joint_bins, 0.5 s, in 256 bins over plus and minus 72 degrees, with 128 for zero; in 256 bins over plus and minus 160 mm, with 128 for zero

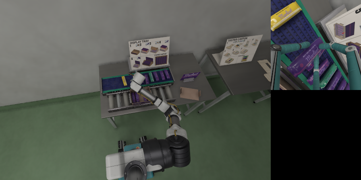R joints 38 23 -48 97 15 -80 109, 726 -140 89, 61 -2 -79, 36 -88 30, 29, tips 0 -23 199, 12 8 197, -20 13 199. Torso joints 480. Base. Head -10 62. Camera 43 -16 1111, 46 -8 -89, -17 -99 0

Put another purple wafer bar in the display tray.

95 144 125 164 90 136 145 21 128 128 128 129 128 129 128 127 128 128 128 128 128 128 128
